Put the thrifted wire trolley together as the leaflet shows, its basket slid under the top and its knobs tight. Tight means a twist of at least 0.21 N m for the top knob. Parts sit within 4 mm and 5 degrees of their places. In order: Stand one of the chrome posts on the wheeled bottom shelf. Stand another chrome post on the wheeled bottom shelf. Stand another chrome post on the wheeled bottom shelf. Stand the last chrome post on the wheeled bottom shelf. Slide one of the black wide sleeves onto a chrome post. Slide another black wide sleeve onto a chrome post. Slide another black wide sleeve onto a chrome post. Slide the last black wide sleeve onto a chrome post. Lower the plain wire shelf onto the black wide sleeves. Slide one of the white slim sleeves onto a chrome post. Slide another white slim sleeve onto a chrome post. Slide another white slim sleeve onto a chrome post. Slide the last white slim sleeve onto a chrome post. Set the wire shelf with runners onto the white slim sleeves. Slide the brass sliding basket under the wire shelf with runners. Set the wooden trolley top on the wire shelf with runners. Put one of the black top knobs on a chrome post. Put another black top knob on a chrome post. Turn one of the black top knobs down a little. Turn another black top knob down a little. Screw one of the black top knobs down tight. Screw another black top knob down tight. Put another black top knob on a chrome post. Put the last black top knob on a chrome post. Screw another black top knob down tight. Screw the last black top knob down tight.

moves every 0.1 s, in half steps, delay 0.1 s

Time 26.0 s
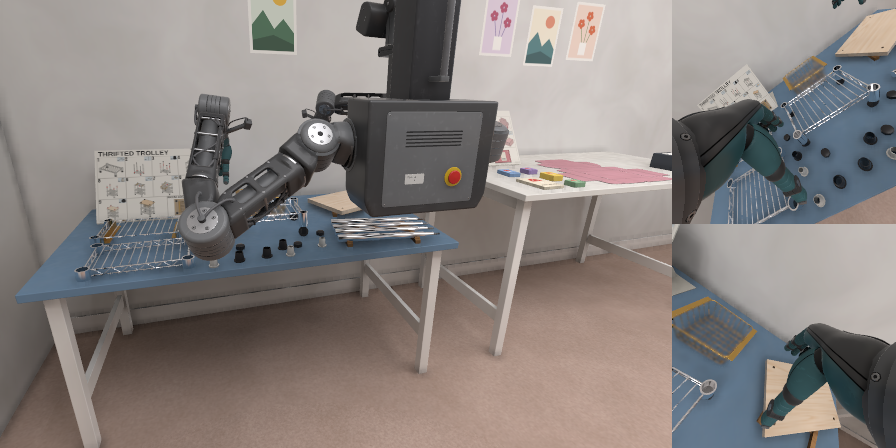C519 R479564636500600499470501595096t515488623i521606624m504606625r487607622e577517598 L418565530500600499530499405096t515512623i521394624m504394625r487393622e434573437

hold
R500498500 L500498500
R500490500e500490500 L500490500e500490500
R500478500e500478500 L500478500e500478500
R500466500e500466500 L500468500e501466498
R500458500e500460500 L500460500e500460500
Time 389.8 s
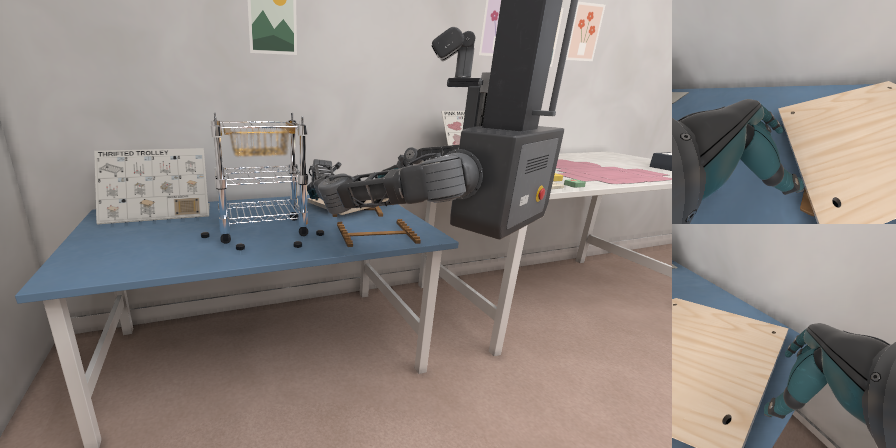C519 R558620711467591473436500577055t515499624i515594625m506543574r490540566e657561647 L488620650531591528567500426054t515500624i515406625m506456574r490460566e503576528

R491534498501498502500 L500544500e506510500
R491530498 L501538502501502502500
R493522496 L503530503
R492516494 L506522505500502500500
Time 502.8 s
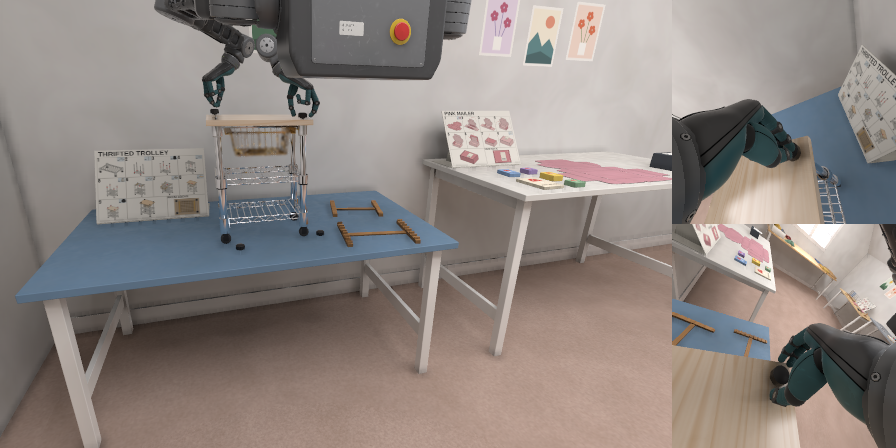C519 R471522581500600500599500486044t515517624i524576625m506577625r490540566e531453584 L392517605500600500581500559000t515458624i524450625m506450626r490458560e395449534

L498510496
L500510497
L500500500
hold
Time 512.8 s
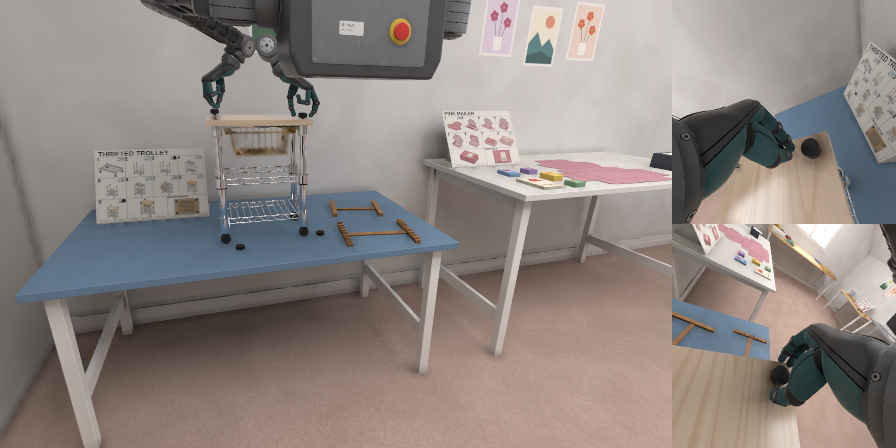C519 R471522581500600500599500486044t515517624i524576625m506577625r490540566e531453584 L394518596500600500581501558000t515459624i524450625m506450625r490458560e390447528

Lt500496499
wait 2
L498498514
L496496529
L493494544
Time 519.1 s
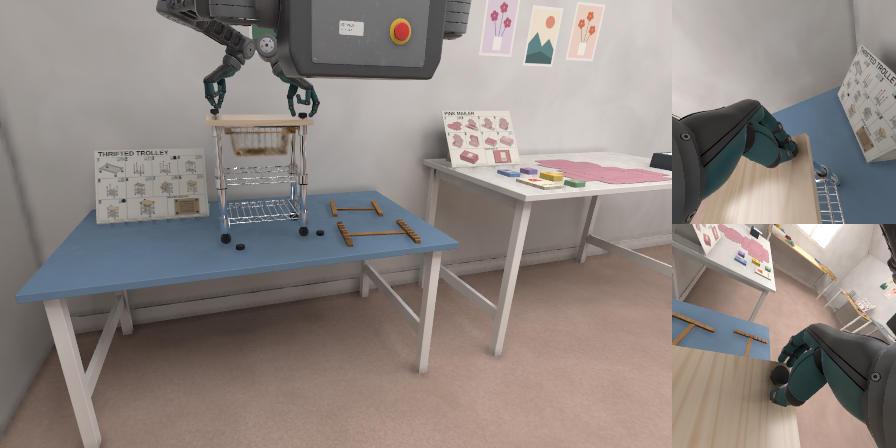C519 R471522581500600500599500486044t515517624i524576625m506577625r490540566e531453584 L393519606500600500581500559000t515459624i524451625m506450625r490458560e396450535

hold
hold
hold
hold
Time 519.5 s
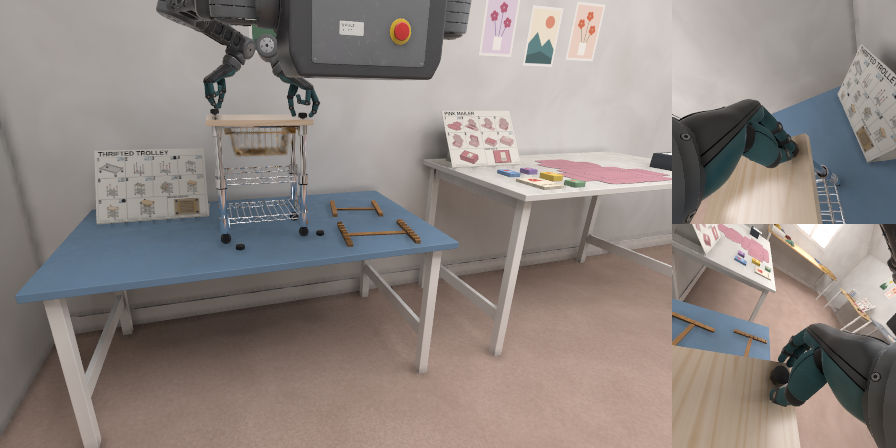C519 R471522581500600500599500486044t515517624i524576625m506577625r490540566e531453584 L393518606500600500581500559000t515459624i524450625m506450625r490458560e396450535

hold
L500496500
L500494503t501496499
L500490506
L501492508
hold
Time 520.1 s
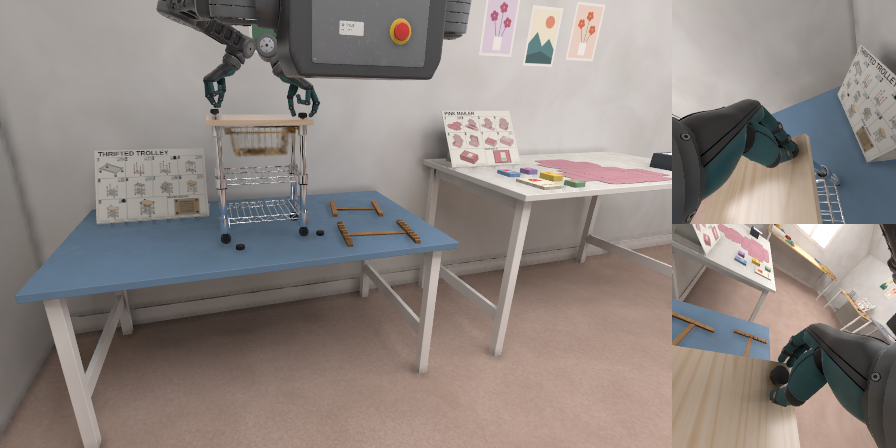C519 R471522581500600500599500486044t515517624i524576625m506577625r490540566e531453584 L393518606500600500581500559000t515458624i524450625m506450625r490458560e397450535

L500500503
hold
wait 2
L500502500
L499506499
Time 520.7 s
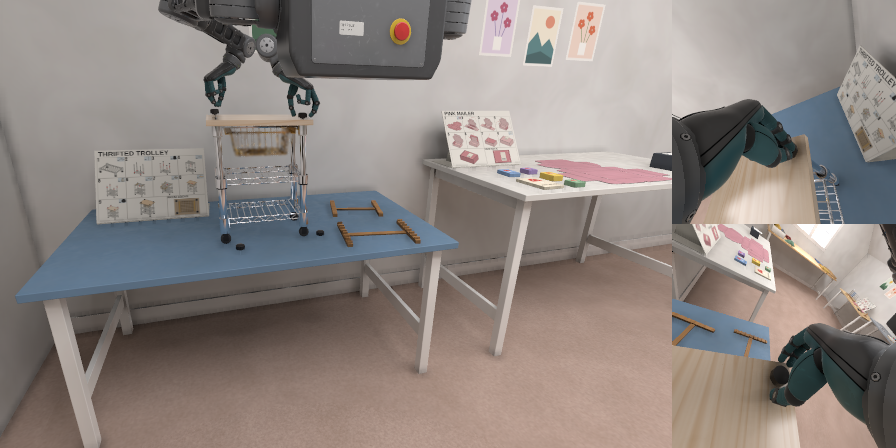C519 R471522581500600500599500486044t515517624i524576625m506577625r490540566e531453584 L393517607500600500581500559000t515458624i524450625m506450625r490458560e397450535

L497508497
L496510496
L497510497
L499510499
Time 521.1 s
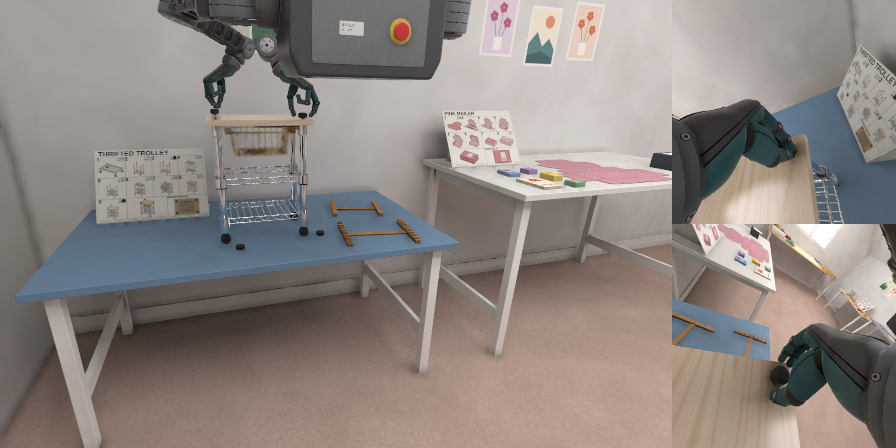C519 R471522581500600500599500486044t515517624i524576625m506577625r490540566e531453584 L392519607500600500581500559000t515458624i524450625m506450625r490458560e397451535

L500500500
L501498499
hold
hold
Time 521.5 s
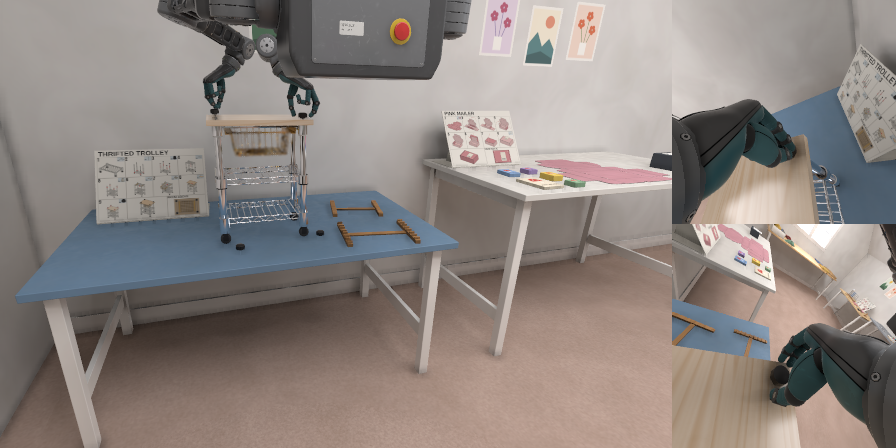C519 R471522581500600500599500486044t515517624i524576625m506577625r490540566e531453584 L392519607500600500581500559000t515458624i524450625m506450625r490458560e397451535

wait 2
L501494499
L501490499
L503490500
L501496499
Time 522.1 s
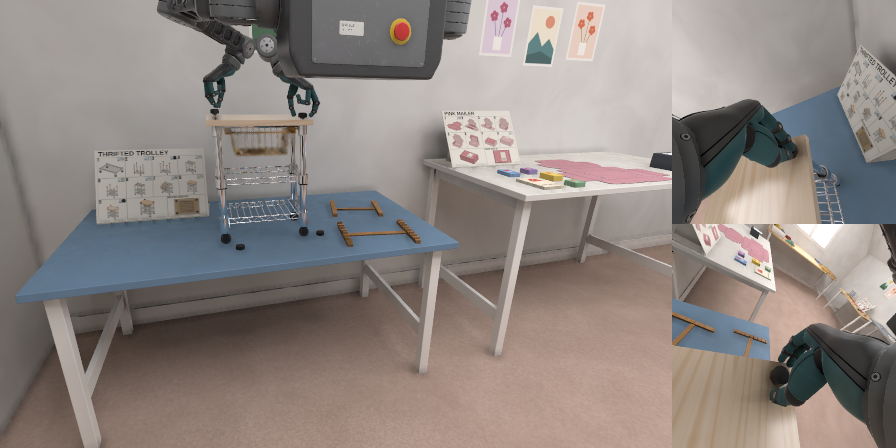C519 R471522581500600500599500486044t515517624i524576625m506577625r490540566e531453584 L392518607500600500581500559000t515458624i524450625m506450625r490458560e396450535

L501498499501500501500
hold
L500500500
hold
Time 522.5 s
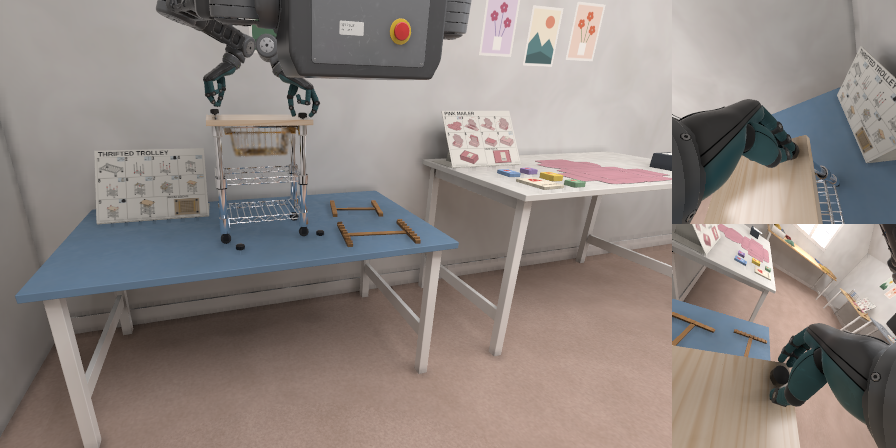C519 R471522581500600500599500486044t515517624i524576625m506577625r490540566e531453584 L393517606500600501581500559000t515458624i524450625m506450625r490458560e396450534

hold
L499502499
L499506499
L497508497
L497510497
L496510496
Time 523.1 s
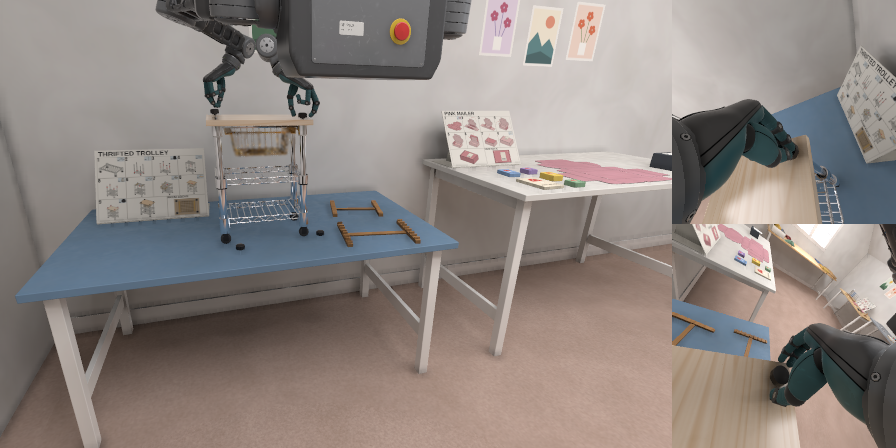C519 R471522581500600500599500486044t515517624i524576625m506577625r490540566e531453584 L392518606500600501581500559000t515458624i524450625m506450625r490458560e396450534

L497510497
L500500500
hold
hold
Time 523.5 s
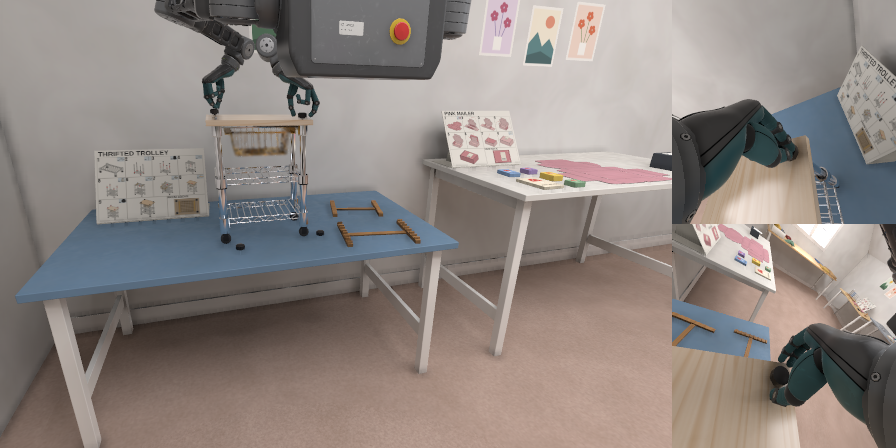C519 R471522581500600500599500486044t515517624i524576625m506577625r490540566e531453584 L392519606500600501581500559000t515458624i524451625m506450625r490458560e395451534

L500500500
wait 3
R500500500500502500500t500505500i500495500m500495500 L500500497
R500500500500504500500
R500500500500506500500t500505500i500495500m500495500
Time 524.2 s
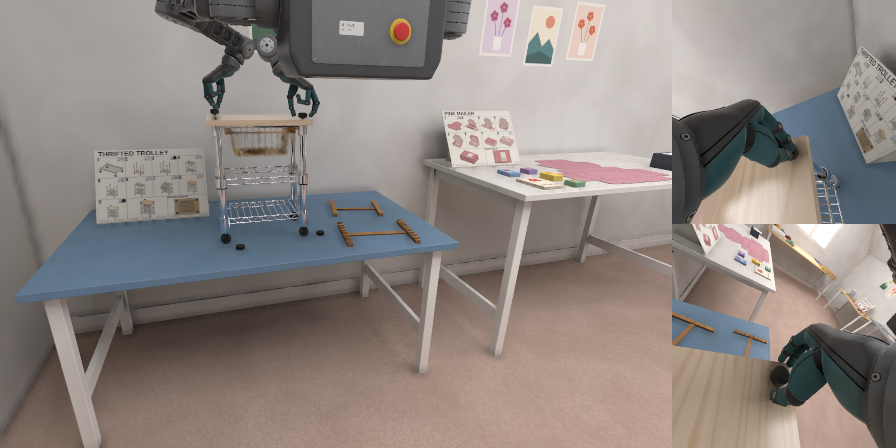C519 R471522581500600500599500485043t515518624i524575625m506576625r490540566e531453584 L392518606500600501581500559000t515458624i524450625m506450625r490458560e395451534

R500500500500506500500t500504500i500495500m500495500
R500500500500516500500t500504500i500495500m500495500
R500500500500532500500t500504500i500495500m500495500
R500502500500566500500t500504500i500495500m500495500e515516508 Le500502500
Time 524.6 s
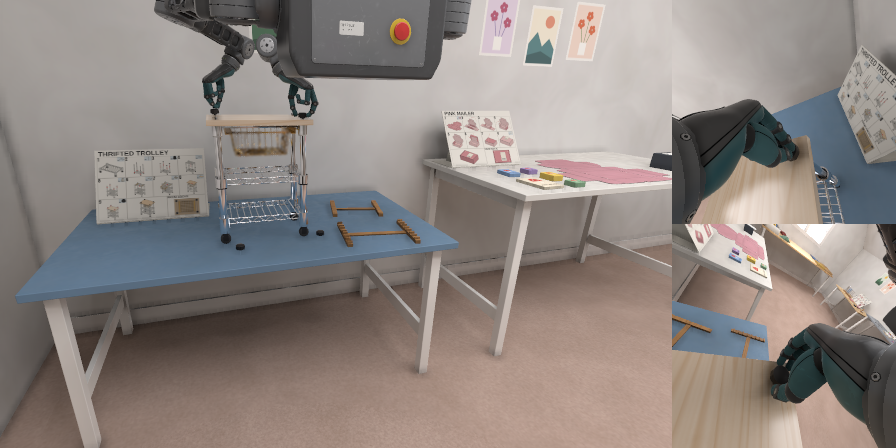C519 R471522581500600500598500479030t515524624i524568625m506569625r490540566e531454584 L392518605500600501581500559000t515458624i524450625m506450625r490458560e395451534

R500502500501598501500t500504500i499500500m500495500
R501502501501618501500t500499500m500495500e552518522
R503502500500620500500t501505499i499497499m500498499
R501500501500620500500t502512497i499493499m500496498r500500498e585508525
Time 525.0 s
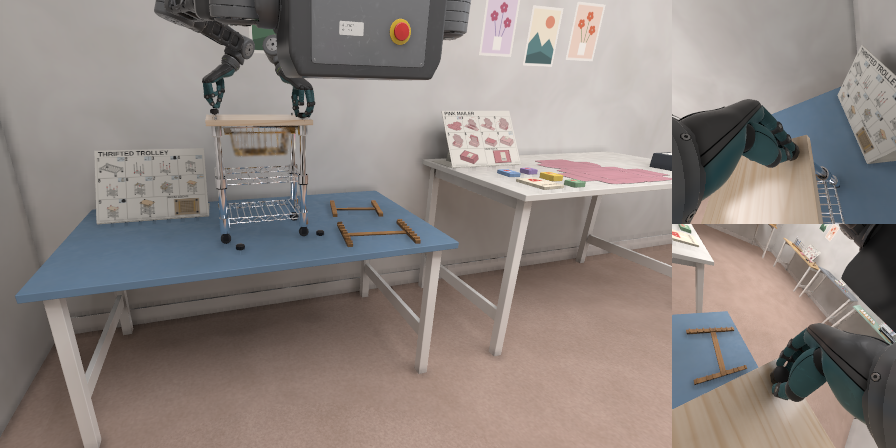C519 R471522581500600501569501428025t514525625i524567625m506565626r490540566e537458587 L392518605500600501581500559000t515458624i524450625m506450625r490458560e395451534

R500500500499622501500t503519495i499490498m500495497r500500497
R501500501501622501500m500494497e608498520
R503502500501622501500t503518495i499490497m500493497r500500497
R501500499501620501500r500500497e611478505
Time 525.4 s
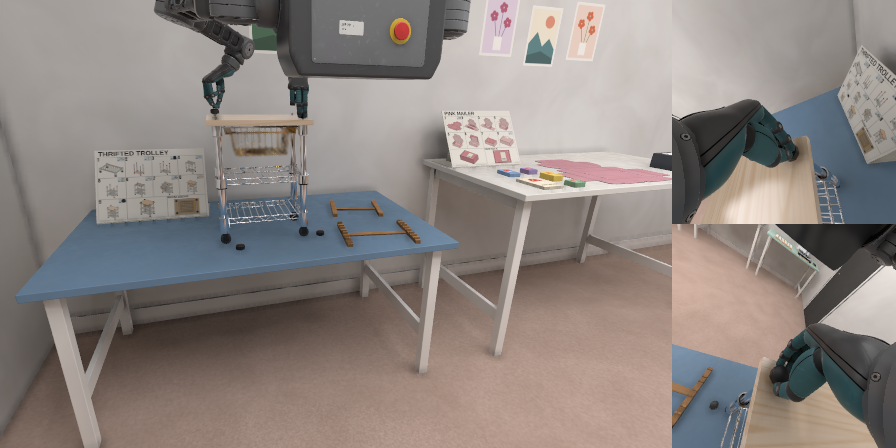C519 R471522581501600500493500400022t514527624i524565626m506563625r490540563e555459591 L392518605500600501581500559000t515458624i524450625m506450625r490458560e395451534

R501500499500618503500t504518495 L500500500
R501500499500608503500r500500497e583456493
R500500497500598503500
R500500497503586503500e529412485
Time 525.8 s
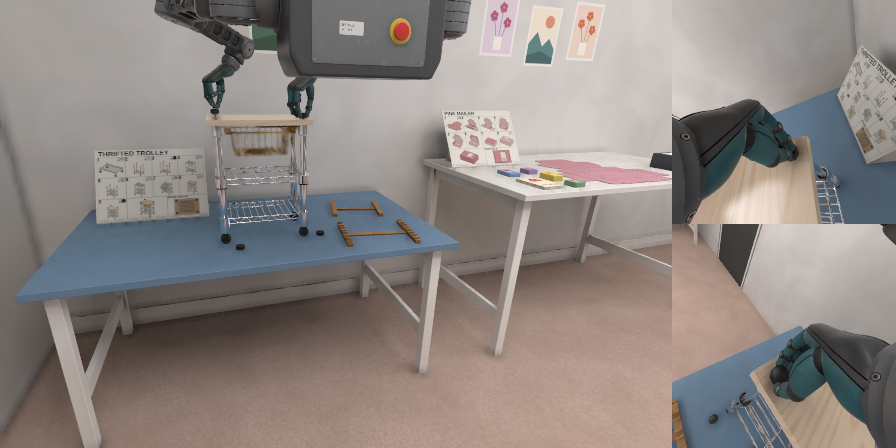C519 R471522582501600500423501436022t513527624i524565625m506563625r490540560e574454591 L392518606500600501581500559000t515458624i524450625m506450625r490458560e395451534

R500500497503568503500t505518495i498490497r500501498
R501498499501554501500
R499498499500548500500e479422481
R499498499500546500500r500501499
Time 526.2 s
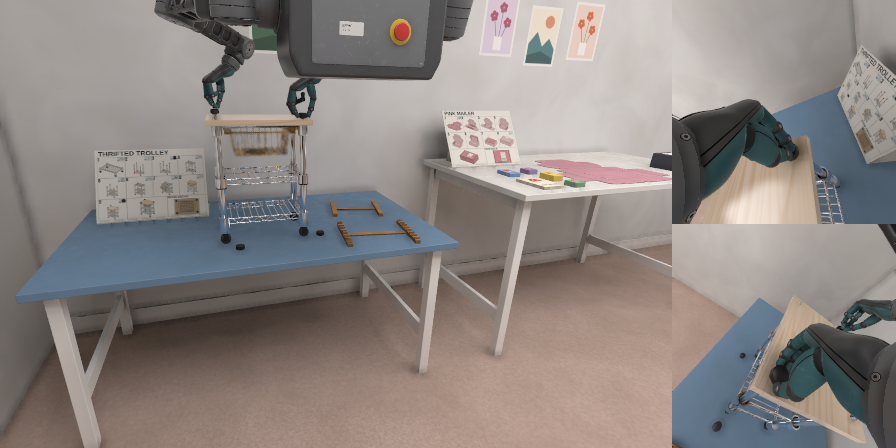C519 R471522581500600500402500481022t514527624i524565625m506563625r490541558e578438589 L392518606500600501581500559000t515458624i524450625m506450625r490458560e395451534

R499500499500546500500e472436480
R501500499500550500500e494484495
R500500500500554500500r500501499e512530511
R499498501501556501500e522562520
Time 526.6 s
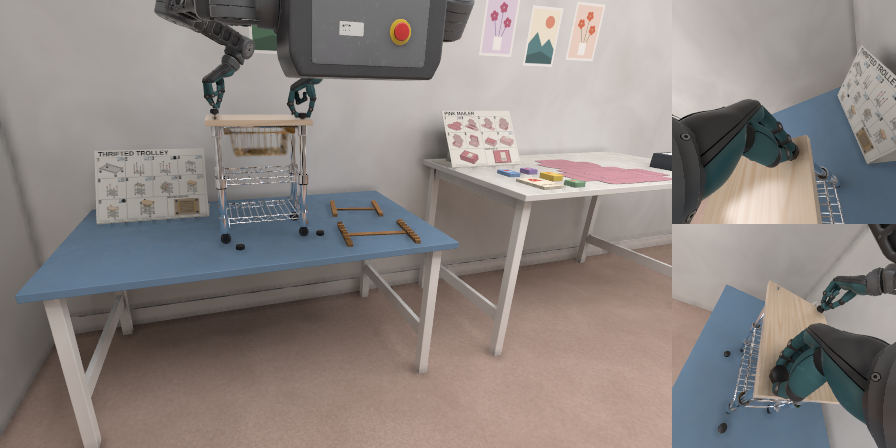C519 R471522581501600500401501512022t515527624i524565625m506563624r490542557e573427585 L392518606500600501581500559000t515458624i524450625m506450625r490458560e395451534

R499498501501558501500e514570520
R499498501501574501500
R499498501500596500500
R497498500501612501500
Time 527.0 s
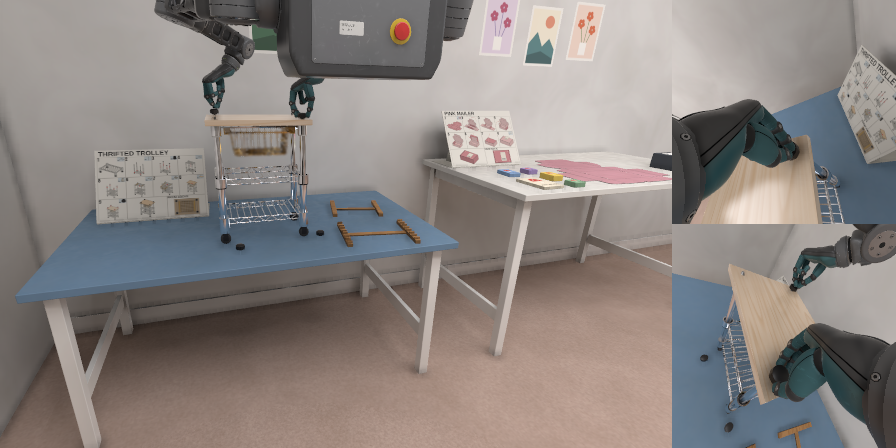C519 R471522581500600500414500552022t515527624i524565625m506563624r490543556e575439589 L392518606500600501581500559000t515458624i524450625m506450625r490458560e395451534

R497498500501618501500e398516503
R500498500503620500500
R500498500501622499500e390520491
R499498499501622499500m500495498e394518484
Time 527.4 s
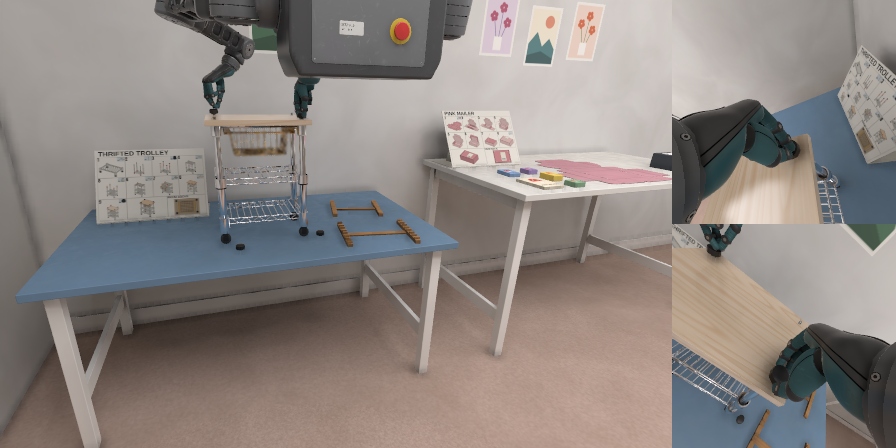C519 R471522581499600500476500597022t515527624i524565625m506563625r490543556e558443590 L392518605500600500581500559000t515458624i524450625m506450625r490458560e395451534

R499498499501622499500e405520480
R499498499500612497500e424520481
R499498499499598499500e438490477
R499498499499568499500e453470477
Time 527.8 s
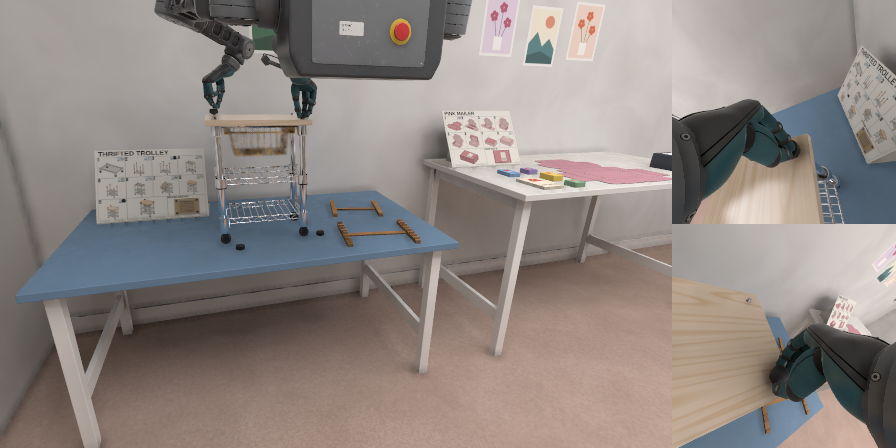C519 R471522581500600500554500584022t515527624i524565625m507563625r490543556e540448587 L392518605500600500581500559000t515458624i524450625m506450625r490458560e395451534

R500496500500534500500
hold
hold
hold
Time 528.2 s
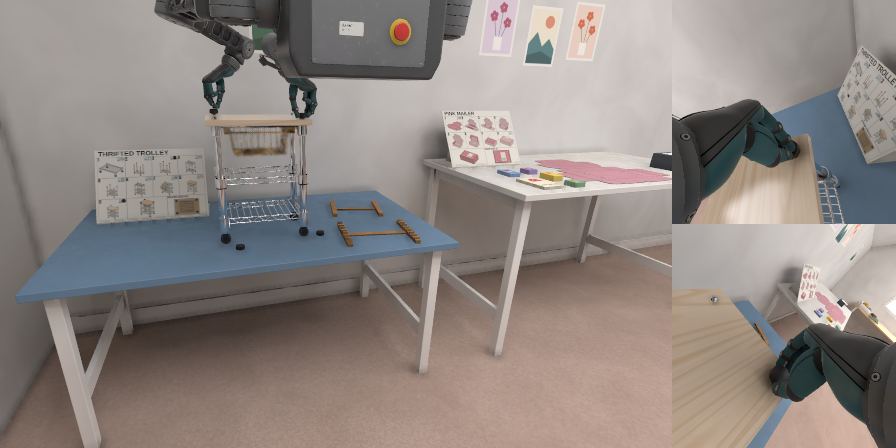C519 R471522581500600500577500564022t515527624i524565625m507563625r490543556e534444584 L392518605500600500581500559000t515458624i524450625m506450625r490458560e395451534

hold
hold
R497496500
R497494500
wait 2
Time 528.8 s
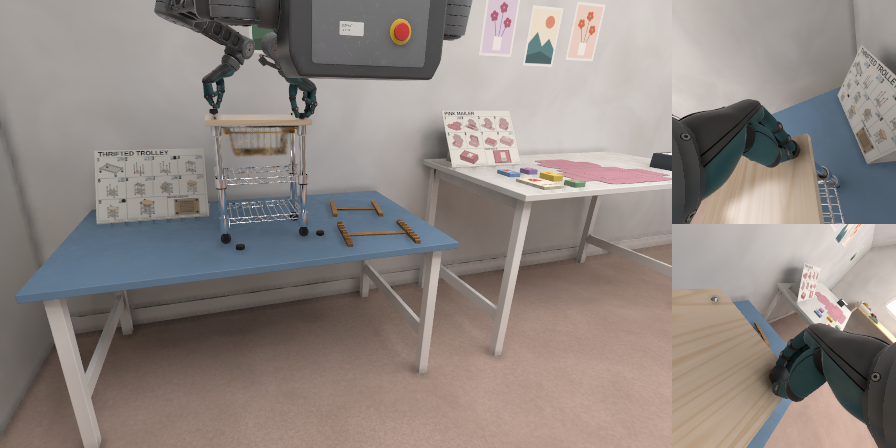C519 R471522581500600500577500564022t515527624i524565626m507563625r490543556e534444584 L392518605500600501581500559000t515458624i524450625m506450625r490458560e395451534

R499496501500498500500t503513497i498492498m499496499
R499496501500494500500t501504499i500498499m500499499
R499496501500480500500t500499500i500501500m500501500
R499496501500460500500t500496500i500503500m501503500
R499496501500428500500t500495500i500505500m500506500e534466506
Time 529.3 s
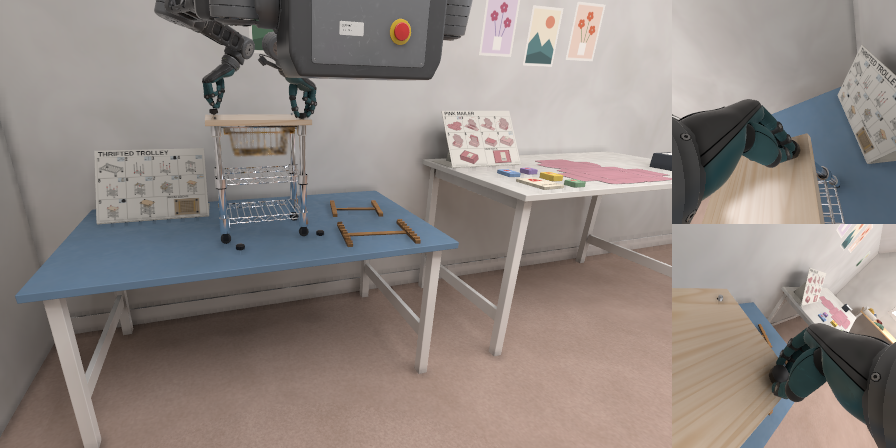C519 R471522581500600500571500571025t515526624i524568626m506565625r490543556e535444584 L392518605500600501581500559000t515458624i524450625m506450625r490458560e395451534

R500498500500400500500t500493500i500506500m500508500r500498505
R501502499500384500500t500496500i500504500m500507500r500499505
R501502499499380499500t500499500m500503500r500499505e587466513
R501502501499380499500r500499505
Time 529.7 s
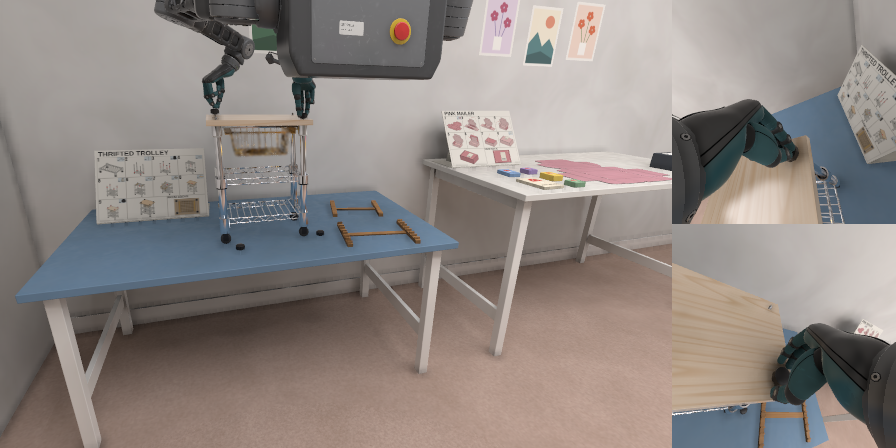C519 R471522581500600500510500600038t515520624i524573626m507574625r490542560e544437586 L392518606500600501581500559000t515458624i524450625m506450625r490458560e395451534

R500500500500378500500r500499505e605478508
R501500499499378501500r500499504
R501500499497382500500e595488498
R501502501497394500500
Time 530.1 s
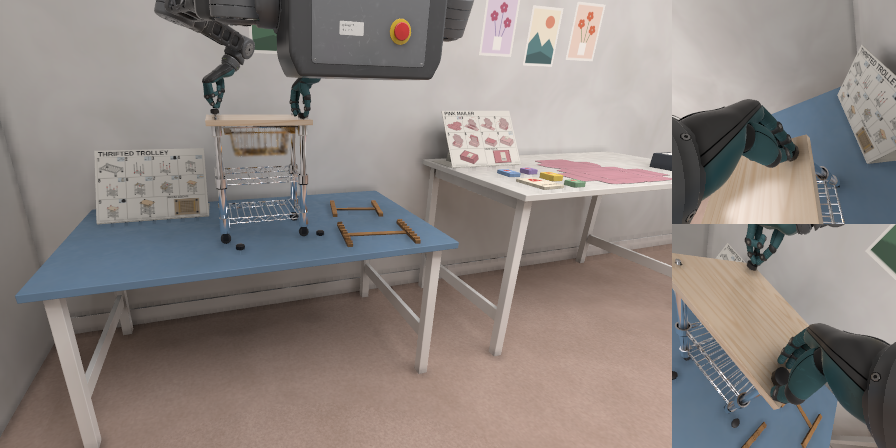C519 R471521581501600500432500574038t515521624i524573626m507573625r490540566e564433588 L392518606500600501581500559000t515458624i524450625m506450625r490458560e395451534

R500502500497404500500e536468486
R500502500499426501500e506454481
R497498503499460501500
R500500503499488501500
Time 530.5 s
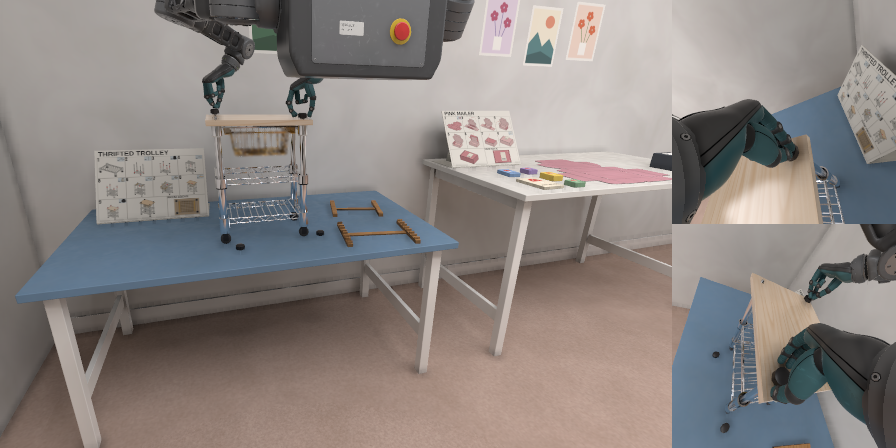C519 R471522581500600501403500523038t515521624i524573626m507573625r490540566e572427586 L392518606500600501581500559000t515458624i524450625m506450625r490458560e395451534

hold
hold
hold
hold
hold
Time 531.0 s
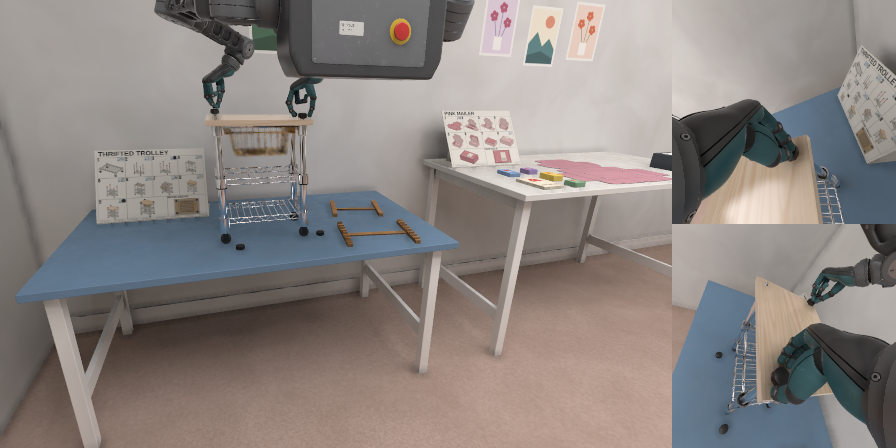C519 R471522581500600500402500521038t515521624i524573626m507573625r490540566e572426585 L392518606500600501581500559000t515458624i524450625m506450625r490458560e395451534

R500502500
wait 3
R500500500500502500500t500505500i500493500m500495500
R500500500500504500500
R500500500500504500500t500505500i500493500m500495500
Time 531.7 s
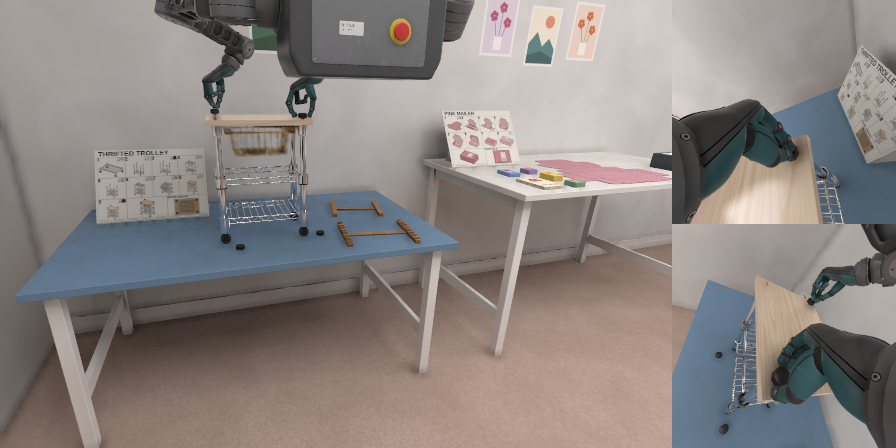C519 R471522581500600500402500522036t515522624i524572626m507572625r490540566e572426585 L392518606500600501581500559000t515458624i524450625m506450625r490458560e395451534

R500500500500506500500t500499500i500493500m500495500
R500500500500518500500i500493500m500495500
R500500500500532500500i499493500m500495500
R500500500500560500500i499499499m500494500e486524509
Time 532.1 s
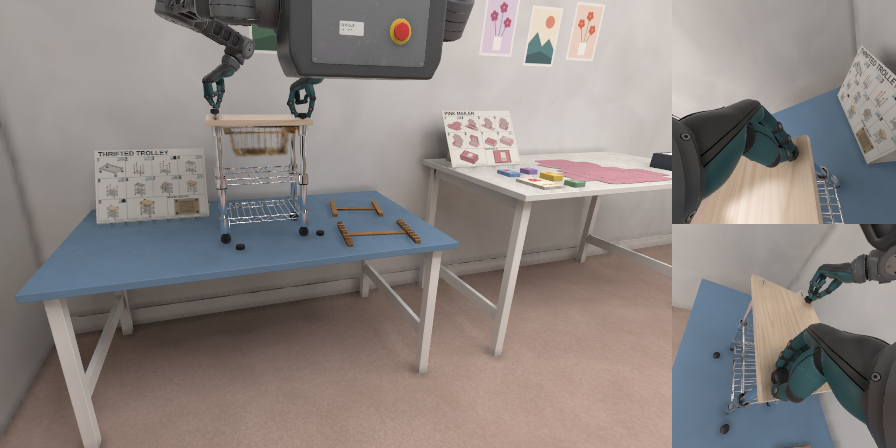C519 R471522581500600500404500528026t515523625i524563626m507566626r490540566e572427586 L392518606500600501581500559000t515458624i524450625m506450625r490458560e395451534

R501500501500588500500t500505499i499496498m500498499
R500500500501608501500t501512498i499494498m499496498r500500498e434520508
R500500500501616501500t501518496i499491498m499493496r500500497
R500498500503620500500t502517496m499491496e392510495
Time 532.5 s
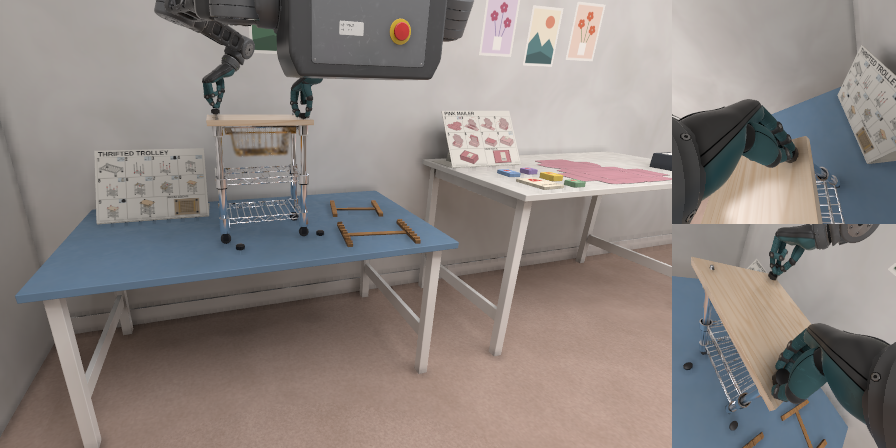C519 R471522581500600499432501573023t515524624i524560625m507565626r490540566e567432588 L392518606500600501581500559000t515458624i524450625m506450625r490458560e395451534

R500500500501620499500t502517496i498490497m500489496r500500497
R501500499501620499500r500500497e397522487
R501500499500622500500
R501500499501622499500t503518495i499492497r500500497e420540485
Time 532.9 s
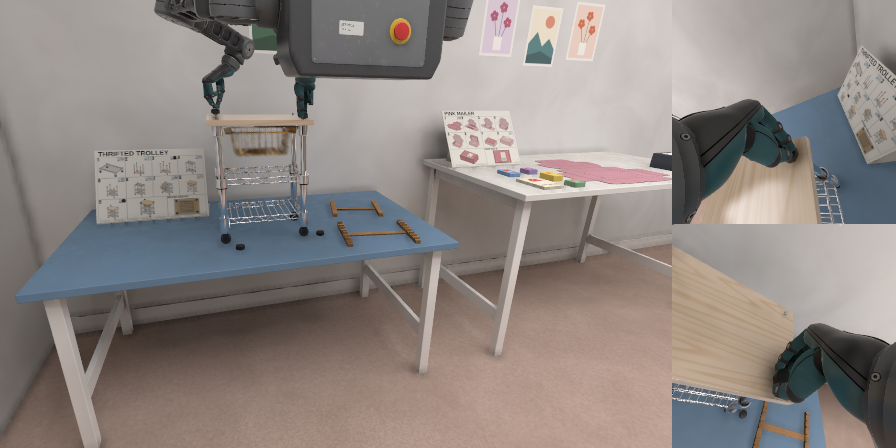C519 R471522582500600500507500600021t514525624i524558626m507564626r490540561e547436587 L392518606500600500581500559000t515458624i524450625m506450625r490458560e395451534

R500500497501620499500
R499498499501598499500e452530487
R500498500500566500500r500501498e470510489
R501498501500534500500
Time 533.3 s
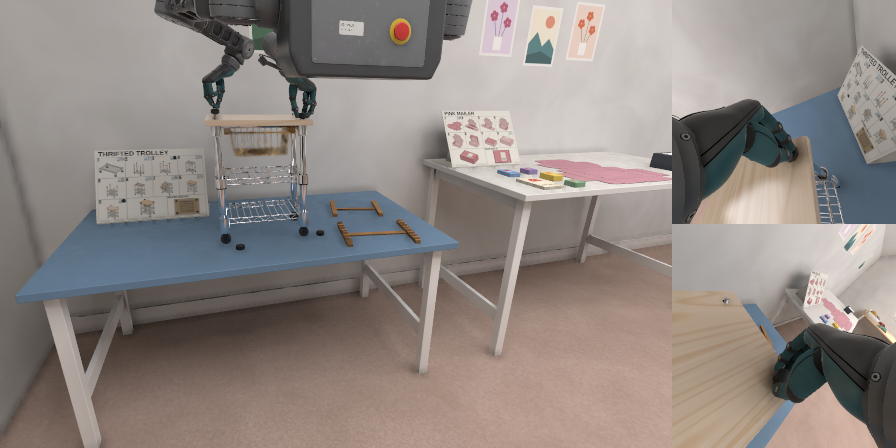C519 R471522581500600500576500565021t514526624i524558625m507564626r490540559e534444584 L392518606500600500581500559000t515458624i524450625m506450625r490458560e395451534

hold
R500500500r500501499
R500500500500500500500
hold
Rt502512497i499495498m499493497
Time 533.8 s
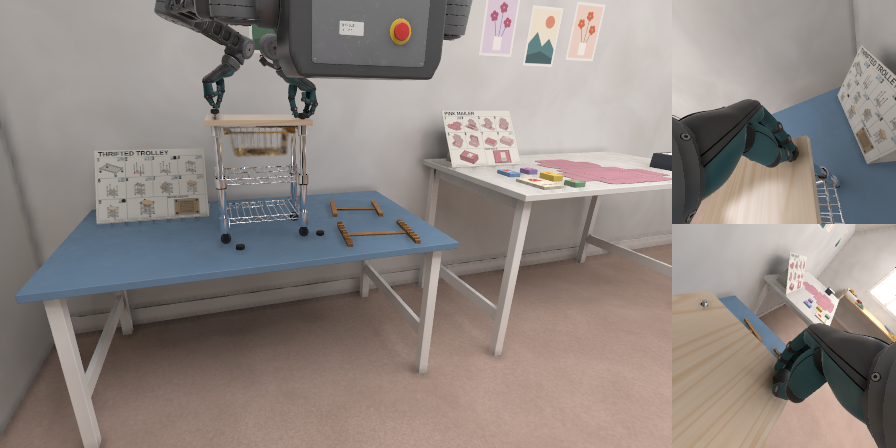C519 R471522581500600500585500552021t514526624i524558625m507564626r490542557e532444583 L392518606500600501581500559000t515458624i524450625m506450625r490458560e395451534

R500498500500498500500t500503500i500499500m500498500
R500498500500490500500t500498500i500502500m500502500
R500500500500476500500t500497500i500504500m500504500
R500500500500454500500t500494499i500509499m500507499r500499501e514478502
R500500500500422500500t500492499i500515499m500508499r500499505
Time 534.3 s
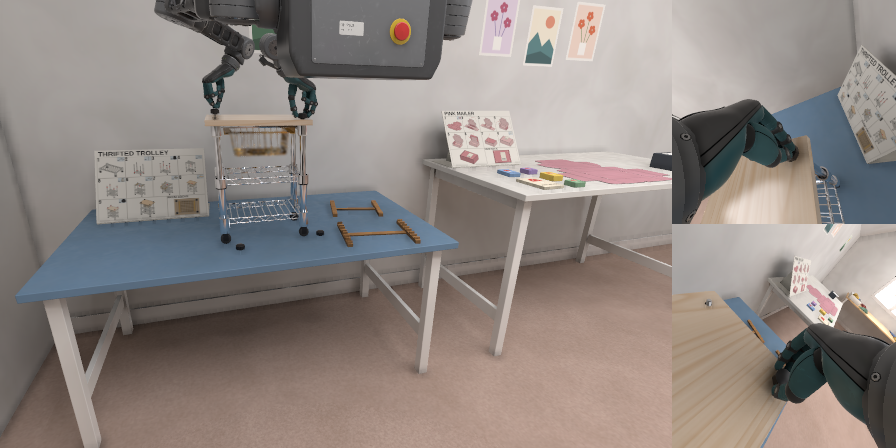C519 R471522581500600500581500559026t514523624i525561626m507566626r490542557e533443584 L392518606500600501581500559000t515458624i524450625m506450625r490458560e395451534

R500500500500396500500t501497500i499512500m500505500r500498506
R500500500499382499500t501501501i499505501m500502500r500499506e569458513
R500500500499380499500t500503501r500500505
R500498500500380500500t500503500e591464511
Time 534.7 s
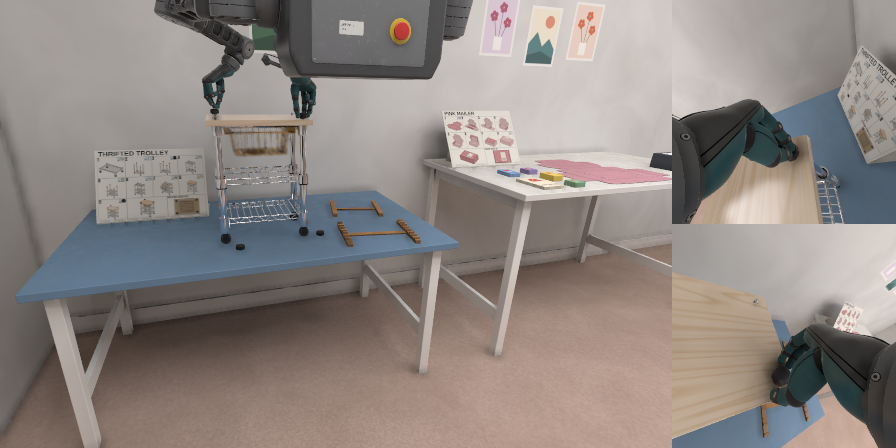C519 R471522581500600500530500596041t515518624i524574625m507573626r490540562e541437585 L392518605500600501581500559000t515458624i524450625m506450625r490458560e395451534

R501500499500380500500r500500502
R500500500499380501500e607482506
R500502500497382500500
R500500500497388500500e582486495
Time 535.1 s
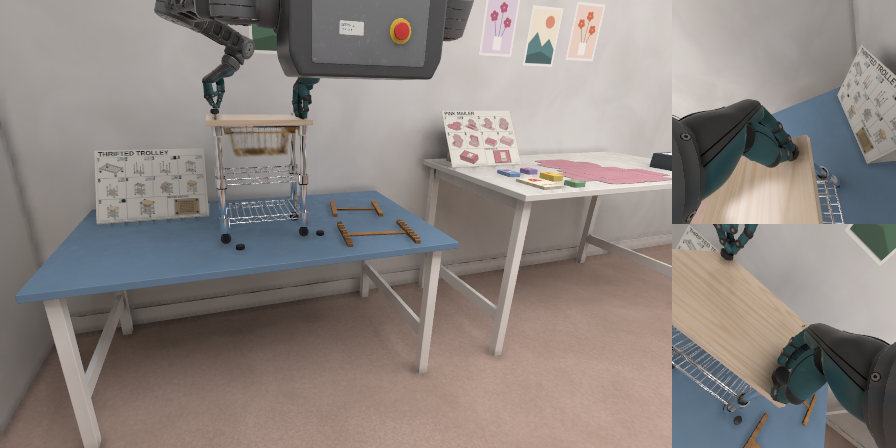C519 R471522581501600500449500586037t515521624i524573626m507573625r490540566e560431587 L392518606500600501581500559000t515458624i524450625m506450625r490458560e395451534

R501500501499396499500
R500498503499420501500e523466486
R499498504499448501500e508480491
R497500503499474501500
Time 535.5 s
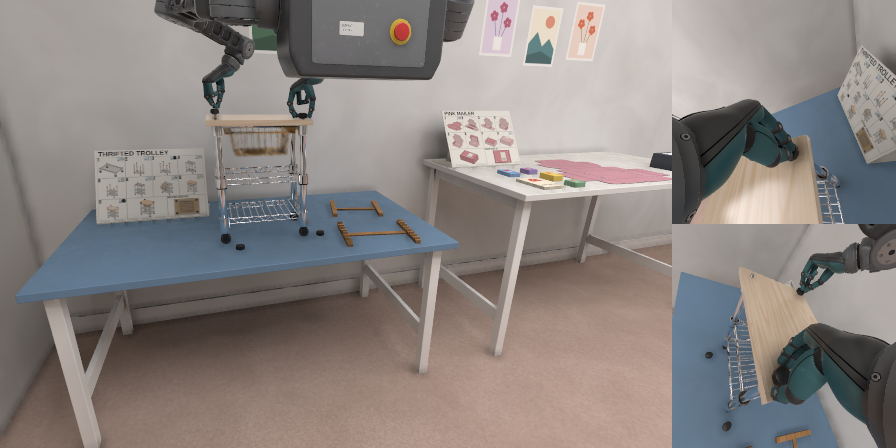C519 R471522581501600501405501533037t515521624i524573626m507573625r490540566e572427585 L392518606500600501581500559000t515458624i524450625m506450625r490458560e395451534

hold
R500500500
hold
hold
R500500500500502500500t500504500i500493500m500495500
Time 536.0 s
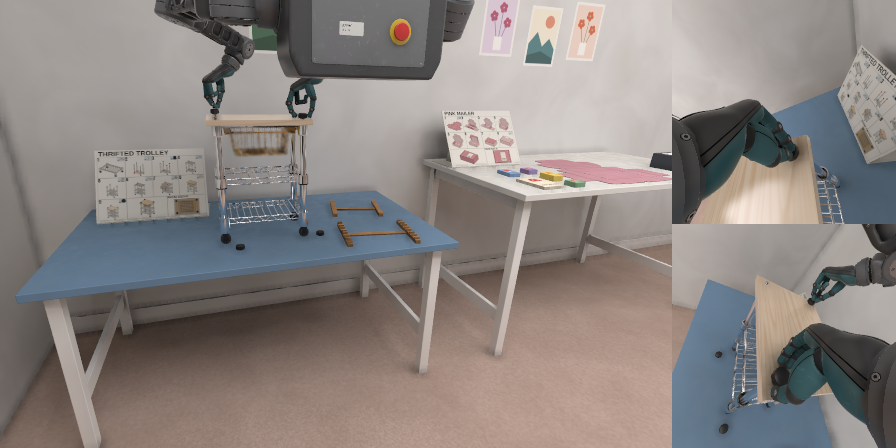C519 R471522581500600500402500521037t515521624i524573626m507573625r490540566e572426585 L392518606500600501581500559000t515458624i524450625m506450625r490458560e395451534

R500500500500504500500
R500500500500504500500t500504500i500493499m500495500
R500500500500508500500t500501500i500493499m500494500
R500500500500516500500t500499500i500494500m500495500
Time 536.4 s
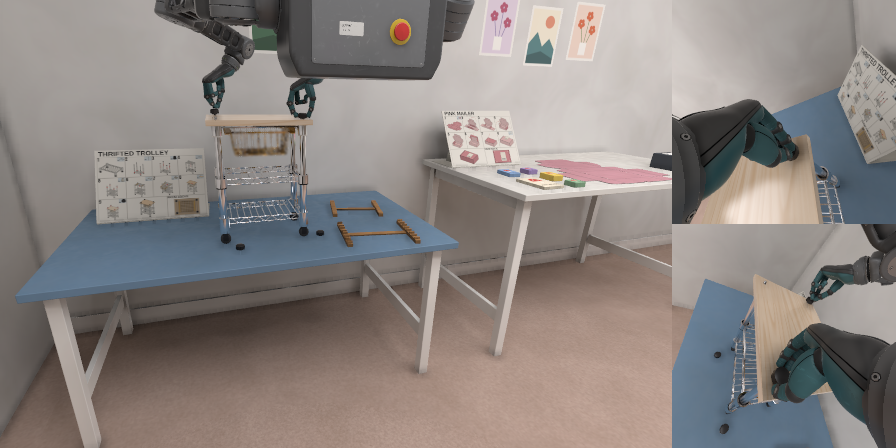C519 R471522581500600500403500524028t515524624i524565625m507568625r490540566e572426585 L392518606500600501581500559000t515458624i524450625m506450625r490458560e395451534

R500500500500532500500i500498500m500494500
R500500500500560500500i500502500m500494500
R500500500500588500500t501505499i499498499m499498499e467528513
R500500500501606501500t501513497i499494498m499496497r500500498e438518509
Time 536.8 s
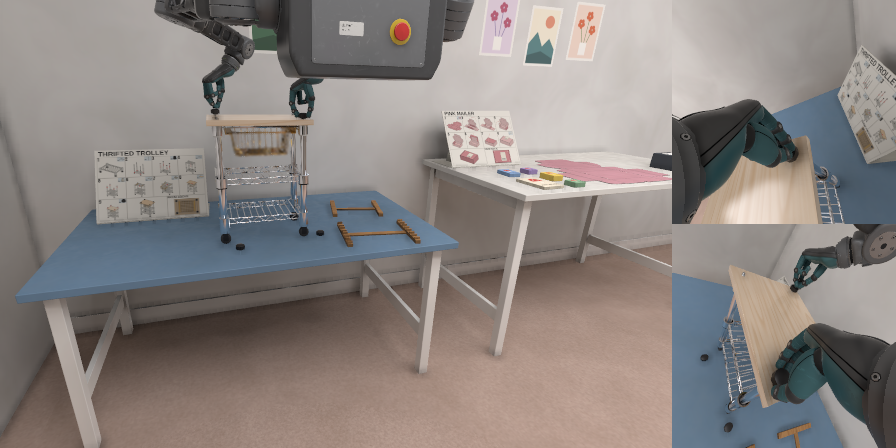C519 R471522581501600500414501551026t515522624i524563625m507563626r490540566e572430587 L392518606500600501581500559000t515458624i524450625m506450625r490458560e395451534

R500500500501616501500t502519496i499490498m499493496r500500497e409512503
R500500500501620501500m500491496
R500498500501622499500i498491497r500500497e390520491
R499500499501622499500i498491497r500500497
